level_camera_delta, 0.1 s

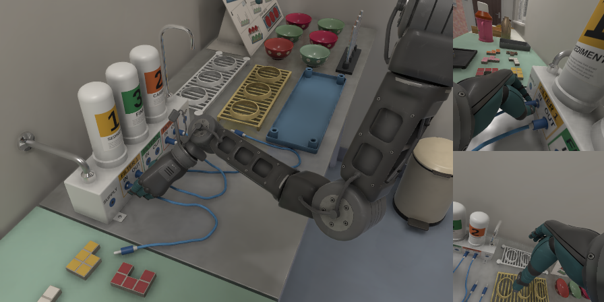R 29 332 963, -9 100 -1, -77 -7 63, 96, tips 15 -12 123, 21 106 124, 4 106 125, -13 107 122. L -217 683 660, -65 71 27, 38 0 92, 2, tips 15 -35 123, 16 -59 125, 7 -45 62, -10 -43 55. Base. Camera 737, 0 65 76, 100 0 0

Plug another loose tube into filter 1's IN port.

R499499501500500500500 L492498508501500500499t505472488i506530484m500500500r500500500 B500500500
